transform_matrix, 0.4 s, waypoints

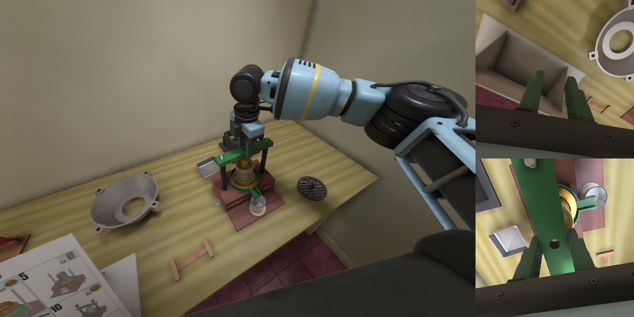R 557 -120 224, 0 0 -100, -95 -30 0, 34. L 390 460 311, 0 0 -100, 59 -81 0, 30. Base. Head -12 45. Camera 187 -17 571, 69 -15 -71, -21 -98 0
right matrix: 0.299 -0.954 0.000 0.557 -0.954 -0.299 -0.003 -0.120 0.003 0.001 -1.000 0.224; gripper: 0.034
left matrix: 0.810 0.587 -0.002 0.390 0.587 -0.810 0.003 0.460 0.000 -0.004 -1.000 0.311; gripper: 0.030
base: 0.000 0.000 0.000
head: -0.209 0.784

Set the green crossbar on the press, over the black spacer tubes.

right matrix: 0.299 -0.954 -0.007 0.557 -0.954 -0.299 0.006 -0.120 -0.008 0.005 -1.000 0.221; gripper: 0.026
left matrix: 0.809 0.588 0.011 0.389 0.587 -0.809 0.011 0.460 0.015 -0.003 -1.000 0.312
head: -0.206 0.784
